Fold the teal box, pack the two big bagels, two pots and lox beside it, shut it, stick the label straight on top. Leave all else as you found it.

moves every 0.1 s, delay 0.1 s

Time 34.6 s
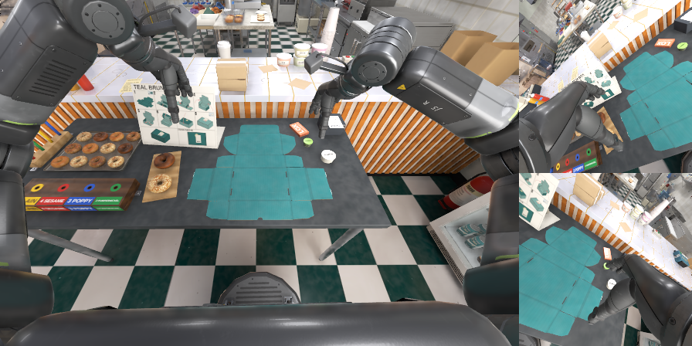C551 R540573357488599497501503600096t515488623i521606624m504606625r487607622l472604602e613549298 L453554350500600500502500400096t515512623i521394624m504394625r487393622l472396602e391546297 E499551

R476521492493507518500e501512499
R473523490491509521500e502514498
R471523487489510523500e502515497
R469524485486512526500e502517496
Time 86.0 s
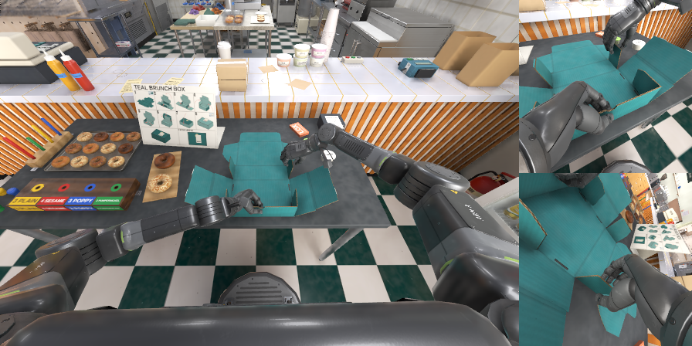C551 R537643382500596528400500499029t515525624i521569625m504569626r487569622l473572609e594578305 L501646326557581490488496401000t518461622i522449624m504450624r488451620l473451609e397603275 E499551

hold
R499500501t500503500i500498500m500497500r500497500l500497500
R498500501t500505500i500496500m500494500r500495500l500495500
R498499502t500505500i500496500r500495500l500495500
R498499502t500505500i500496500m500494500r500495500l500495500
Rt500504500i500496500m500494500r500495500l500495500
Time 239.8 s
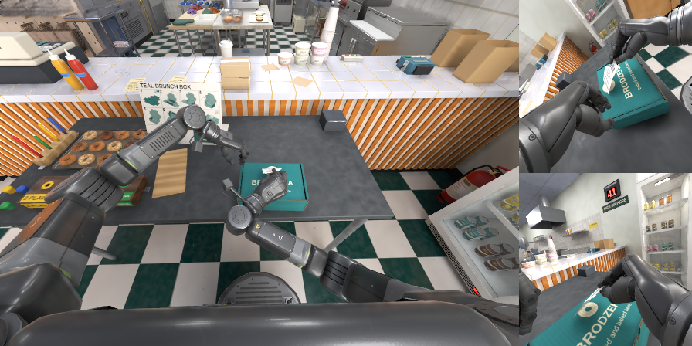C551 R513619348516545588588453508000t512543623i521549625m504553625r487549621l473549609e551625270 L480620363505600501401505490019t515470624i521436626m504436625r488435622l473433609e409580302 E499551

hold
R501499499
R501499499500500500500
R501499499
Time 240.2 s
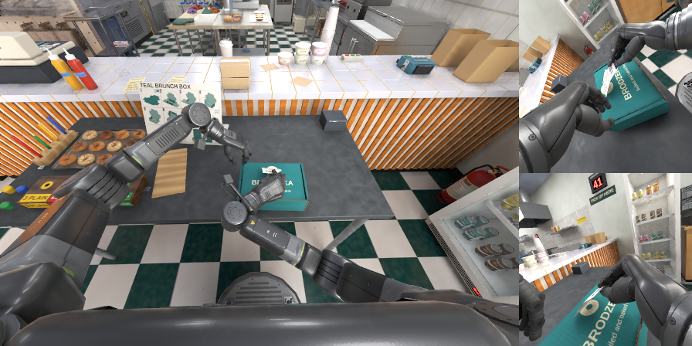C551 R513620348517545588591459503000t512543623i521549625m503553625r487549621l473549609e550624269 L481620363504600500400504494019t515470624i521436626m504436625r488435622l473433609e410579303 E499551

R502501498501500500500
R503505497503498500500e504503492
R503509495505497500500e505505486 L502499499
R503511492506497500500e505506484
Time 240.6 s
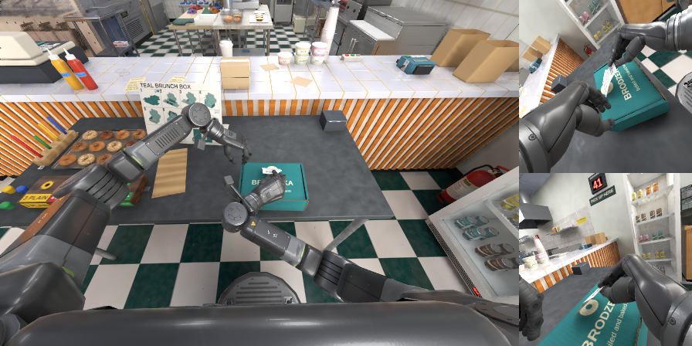C551 R514622348516543589591459504000t512543623i521549625m504553625r487549621l473549609e551626267 L481620363504600500400504493019t515470624i521436626m504436625r488435622l473433609e410579303 E499551

R503512490506498500500e505506486
R502512490506499500500
R501510492506500500500
R501509494504500500500
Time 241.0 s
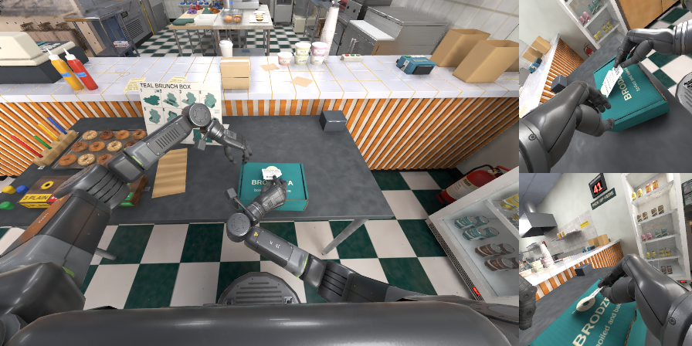C551 R514626345514535593591458502000t512543623i521549625m503553625r487549621l473549609e553627262 L481620363504600500400504493019t515470624i521436626m504436625r488435622l473433609e410579303 E499551

R501506496502500500500
hold
hold
hold
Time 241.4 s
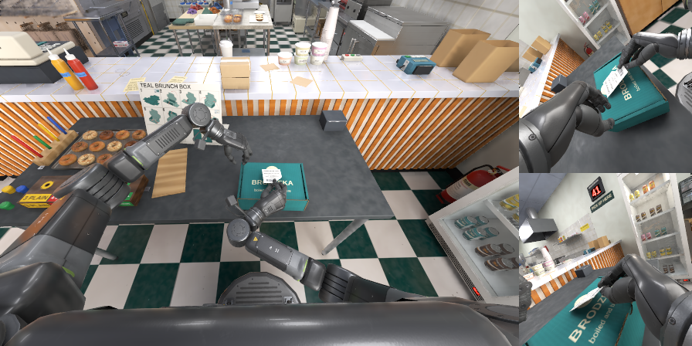C551 R514628343514532594591458501000t512543623i521549625m504553625r487549621l473549609e553628261 L481620363504600500400504493019t515470624i521436626m504436625r488435622l473433609e410579303 E499551

R500499499500501501500 L525504499
R499499499 L549509500
R500499499500502500500 L565513499e543504515
R501499500 L563514500e543503512
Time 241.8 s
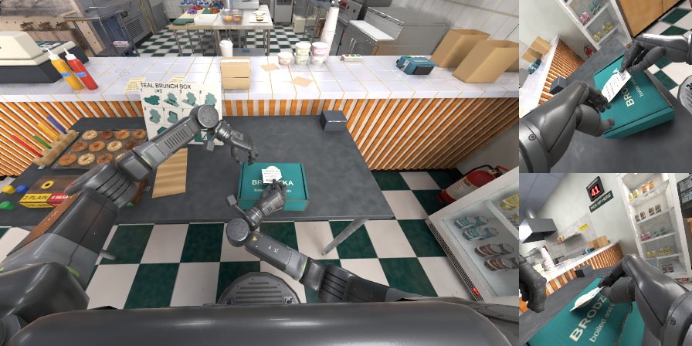C551 R514628343515533593591459500000t512543623i521549625m504553625r487549621l473549609e552627262 L493623363504600499400504493019t515470624i521436626m504436625r488435622l473433609e421581307 E499551

R500499499 L554521498e540507508
L541527497e533511502
L523524497
L508516498
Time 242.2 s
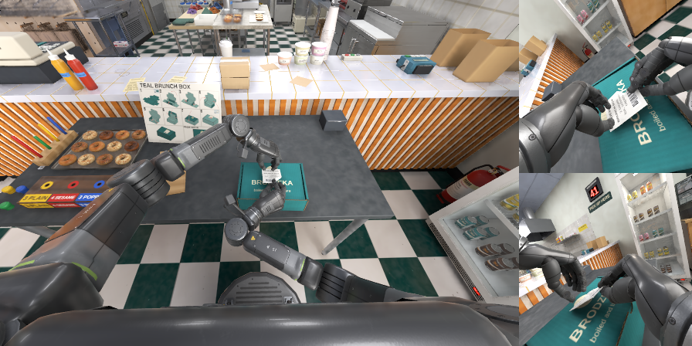C551 R513628343516533593591458499000t512543623i521549625m504553625r487549621l473549609e551627262 L513632363503600499400503493019t515470624i521436626m504436625r488435622l473433609e434584309 E499551

R500499501 L500511499
R500499503 L500510499
L500506499
hold
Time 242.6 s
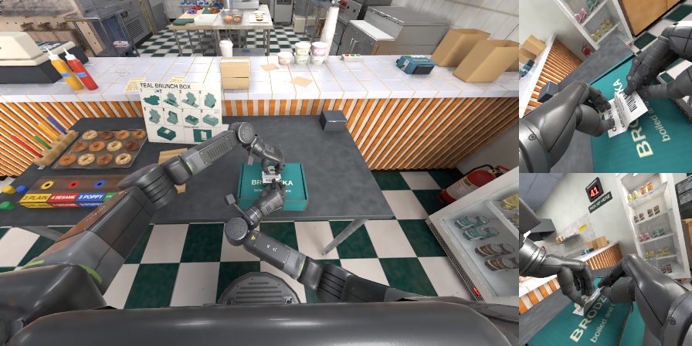C551 R514628344516533593591458499000t512542624i521549625m503553625r487549621l473549609e551627262 L514636363504600500400504493020t516471624i521436626m504436625r488435622l473433609e435585309 E499551

hold
hold
Rt502502499i500498499
Rt499500500i500501500m500499500
Rt500499500m500501500r500501500l500501500 Lt499501500
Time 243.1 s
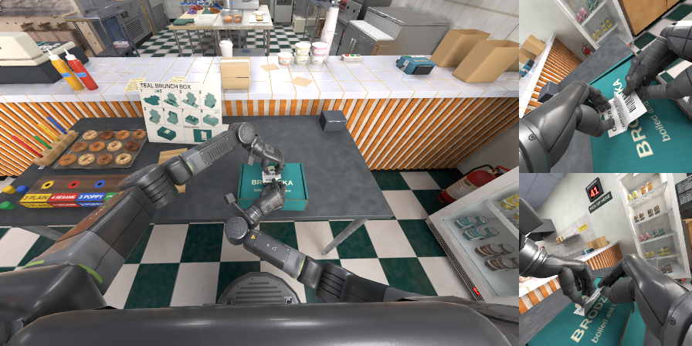C551 R513628345516533593591458499000t511542623i521548625m504553625r487549621l473549609e551627262 L514636363503600500400503493019t515470624i521436626m504436625r488435622l473433609e435585309 E499551

Rt501499500i500503501m500502500r500502500l500502500
Rt501498500i500505502m500503500r500503500l500503500
Rt501497500i500506501m500503500r500504500l500504500
Rt503489501i501515501m500509500r500511500l500510500
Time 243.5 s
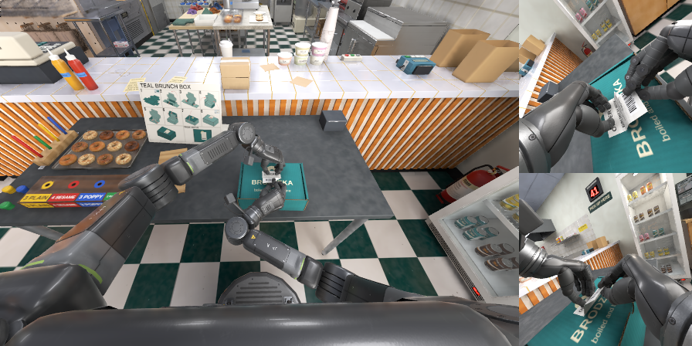C551 R514628344516533593591458499000t511541623i521551626m503556625r487551621l473551609e551627263 L514636363503600500400503493020t515471624i521436626m504436625r488435622l473433609e435585309 E499551

Rt504481501i500519500m500513500r500516500l499515500
Rt504479500i500515499r500512500l500515500
Rt504481500i499507499m501505500r500509500l500510500 Li500498500
Rt503486500l500506500
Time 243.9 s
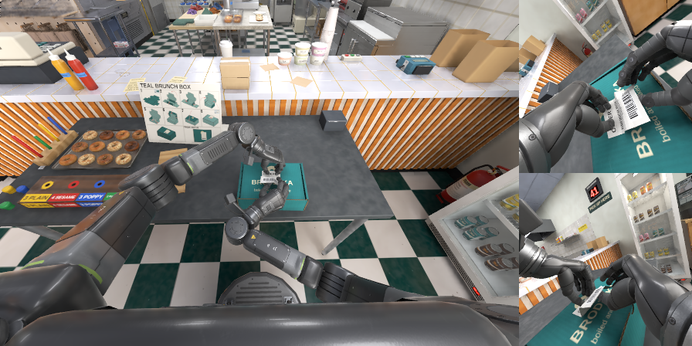C551 R514628345516533593591458499025t514528624i521567626m503568625r487565621l472565609e551627263 L514636363504600500400504494020t514472624i521437625m504436624r488435622l473433609e435585309 E499551

Rt502490500
Rt501494501 Lt502499501m499499502
Rt501496501 Lm499498502
Rt501499501 Li500501500
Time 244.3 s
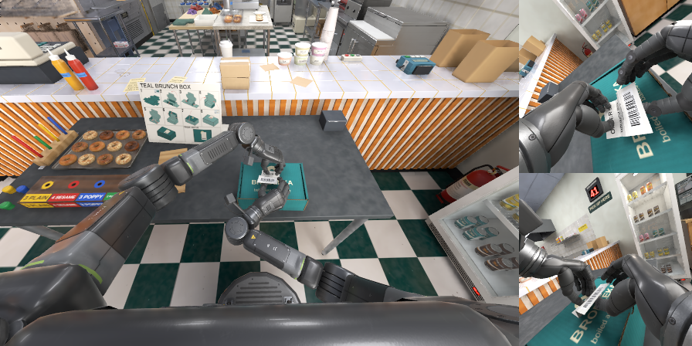C551 R514628345516533593591458499037t516517624i521569625m504569625r487569621l472571609e551627263 L514636363504600500400504494021t514472625i521435625m504437625r488435622l473433609e435585309 E499551

Rt500500501 Lt502499500
Rt500501501
Rt499503501
Rt499507500 L500505499500500500500t501500500
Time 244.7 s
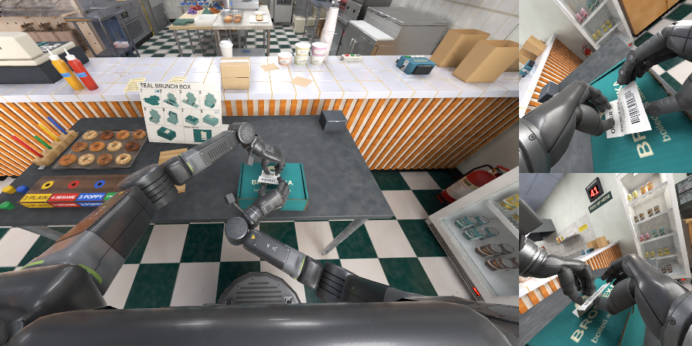C551 R513628344516533593591458499036t517517625i521569625m504569625r487569621l472571609e551627262 L514636363504600500400504493019t515470625i521436625m503435626r488435622l473433609e435585309 E499551

Rt499514498i500495499m500497499 Lm501501500
R501498497t501526493i500487497m500493498 Lt501501500m501501499
R500496491t500504499i500499500m500499500e496503487
R500495483t500507499i500498500m500499500e496505480
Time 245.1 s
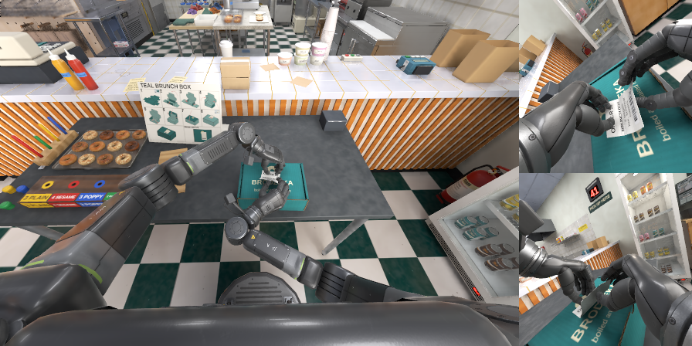C551 R513628344516533593591458499010t516537621i521560623m504564624r487569621l472571609e551628261 L514636363503600500400503493019t516470624i521436625m504436625r488435622l473433609e435585309 E499551

R500494476t500504499i500499500 Lt500501500
R501492472t500503500i500499500e502505478
R504491470t499488503i500506502m500503501e501505471
R505492476i500508502e501504475
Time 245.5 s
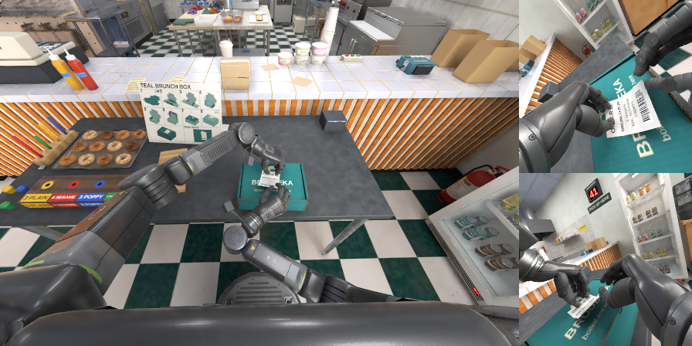C551 R513625334516533593591458499009t516539622i521561624m504565625r487569621l472571609e551630251 L514636363503600500400503493019t515470624i521436625m504436625r488435622l473433609e435585309 E499551

R503495487
Rt500496500
Lt501501501
hold
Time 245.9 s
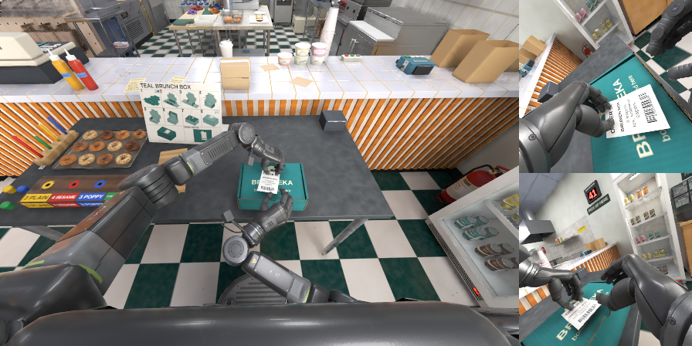C551 R514624329516533593591458499027t515526624i521569626m504568626r487569621l472571609e551630248 L514636363503600500400503493019t515471624i521436625m504436625r488435622l473433609e435585309 E499551

hold
hold
R501500501
hold
R500500501 Lt500502500
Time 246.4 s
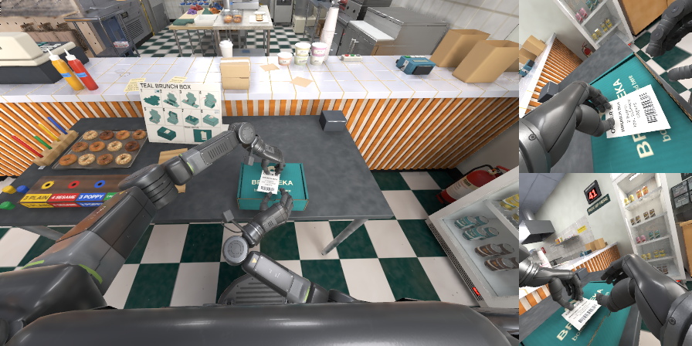C551 R514624330516533593591458499028t515525624i521569626m504568626r487569621l472571609e551630248 L514636363503600500400503493019t515470624i521436625m504436625r488435622l473433609e435585309 E499551

R500500501
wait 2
L499504499500497500500
L499504499500493499500
L499504499500491499500t500501501
